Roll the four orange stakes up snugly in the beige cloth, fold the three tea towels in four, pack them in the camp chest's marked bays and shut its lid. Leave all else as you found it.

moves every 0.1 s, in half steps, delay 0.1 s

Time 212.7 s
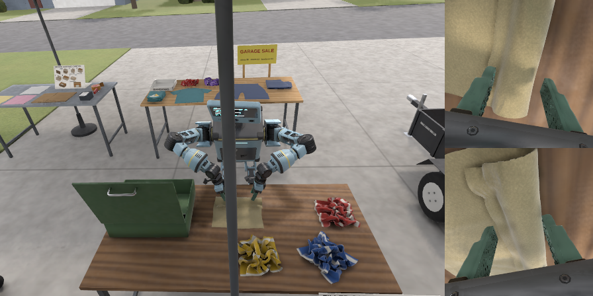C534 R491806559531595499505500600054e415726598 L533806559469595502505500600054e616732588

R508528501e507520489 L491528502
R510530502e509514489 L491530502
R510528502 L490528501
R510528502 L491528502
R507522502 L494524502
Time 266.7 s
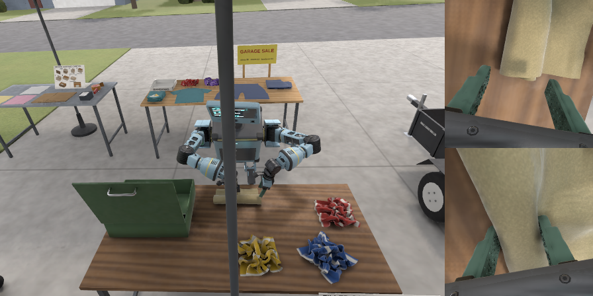C534 R504812559508599513505487599045e433739585 L545794558469595503505498600066e628734594

R500482500523500499497 L499498508477500501500
R500482500524500500497 L499498508477500501500
R500484503526500499497e519510494 L497498508477500501500
R501484502527500498500e523512493 L494498508477500501500e510488512
R500486500528500499500e525516495 L491500508477500501500
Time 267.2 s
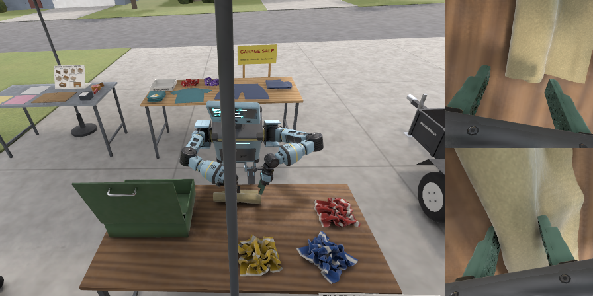C534 R504808560509593536504464593045e438743584 L544794560469593483504520598066e632732598

R500490500527500498500 L485500507477500501500
R500498503526500499497 L482506507477500501500
R500496503526500499500 L477506504477500501500
R500500503524500500497 L475508505479500500500
L484504503
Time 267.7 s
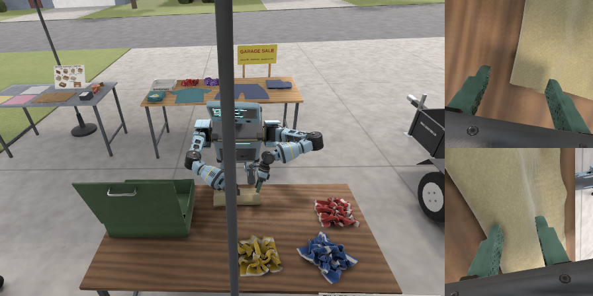C534 R504806560510581557504442581036e445749582 L539795562468587463504540591066e630732596

R500500500503500500497
hold
R500500500500500500497
hold
R500500500500500500497
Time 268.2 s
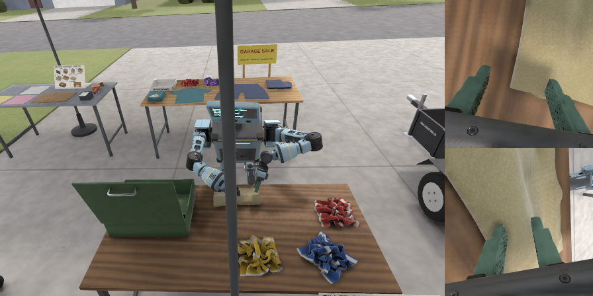C534 R504806560510580559504441581030e446749582 L539795562468587462504541591066e630731596

hold
R500500500500500500497
hold
R500500500500500500497
hold
